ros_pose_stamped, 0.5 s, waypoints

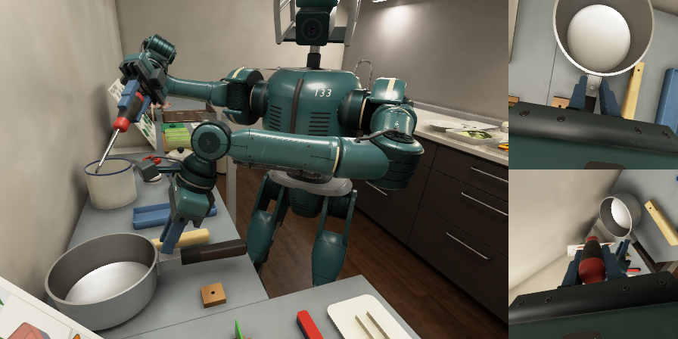R 464 -254 1151, 78 29 -55, -57 0 -82, 29. L 564 -79 950, 31 -30 -90, -69 -73 0, 21. Base. Camera 859 244 1280, -82 -41 -40, -47 88 3
right_pose: {position: {x: 0.4635, y: -0.2538, z: 1.1505}, orientation: {x: -0.669, y: 0.572, z: -0.233, w: 0.413}}
right_gripper: {position: 0.0291}
left_pose: {position: {x: 0.5639, y: -0.0790, z: 0.9503}, orientation: {x: 0.907, y: -0.360, z: 0.204, w: 0.082}}
left_gripper: {position: 0.0212}
base: {forward: 0.0000, left: 0.0000, turn_left: 0.000}

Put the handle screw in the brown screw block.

right_pose: {position: {x: 0.4635, y: -0.2535, z: 1.1506}, orientation: {x: -0.669, y: 0.572, z: -0.233, w: 0.413}}
right_gripper: {position: 0.0012}
left_pose: {position: {x: 0.5608, y: -0.0786, z: 0.9339}, orientation: {x: 0.906, y: -0.360, z: 0.205, w: 0.082}}
